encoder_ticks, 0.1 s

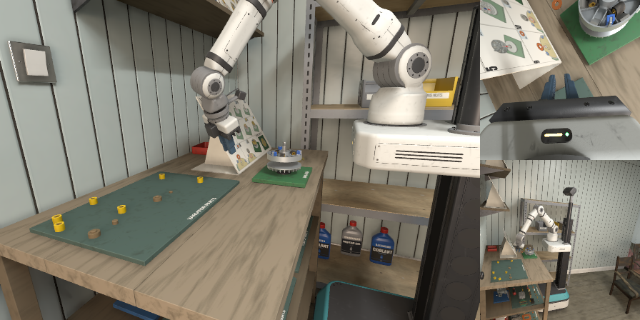R joints -32 46 100 -30 56 -7, 525 185 947, -1 -50 -86, -88 41 -23, 17. Torso joints 603. Base. Camera 200 888 1117, 37 -89 -26, -93 -38 -2
1679,2570,3184,1701,2686,1969,17,603,0,0,2048

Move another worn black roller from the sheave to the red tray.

1660,2496,3320,1692,2636,1891,17,603,0,0,2048
